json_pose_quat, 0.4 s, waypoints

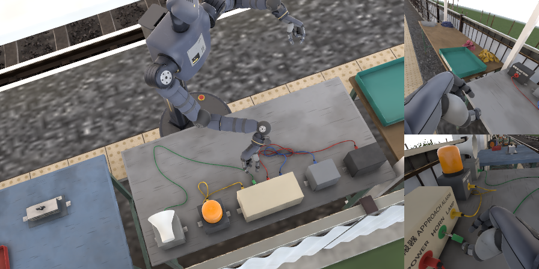R 602 -297 64, 53 -45 -72, -65 -76 0, 13, tips 15 27 125, 15 66 125, 6 43 74, -10 40 66, -22 39 60. L 478 345 263, 44 -60 -67, -81 -58 0, 13, tips 15 -27 124, 15 -67 125, 7 -44 74, -10 -40 66, -21 -39 60. Base. Camera 867 -868 1930, -29 30 -91, 84 54 -9
{"right": {"position": [0.602, -0.297, 0.064], "rotation": [0.132, 0.870, -0.319, 0.353], "gripper": 0.013, "thumb": [0.015, 0.027, 0.125], "index": [0.015, 0.066, 0.125], "middle": [0.006, 0.043, 0.074], "ring": [-0.010, 0.040, 0.066], "little": [-0.022, 0.039, 0.060]}, "left": {"position": [0.478, 0.345, 0.263], "rotation": [0.185, 0.812, -0.418, 0.363], "gripper": 0.013, "thumb": [0.015, -0.027, 0.124], "index": [0.015, -0.067, 0.125], "middle": [0.007, -0.044, 0.074], "ring": [-0.010, -0.040, 0.066], "little": [-0.021, -0.039, 0.060]}, "base": [0.000, 0.000, 0.000]}

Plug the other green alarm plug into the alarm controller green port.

{"right": {"position": [0.617, -0.315, 0.053], "rotation": [0.140, 0.855, -0.304, 0.395], "index": [0.014, 0.066, 0.125], "middle": [0.006, 0.043, 0.073]}, "left": {"rotation": [0.185, 0.811, -0.418, 0.364], "thumb": [0.015, -0.028, 0.124], "middle": [0.006, -0.044, 0.074], "ring": [-0.010, -0.040, 0.065]}}
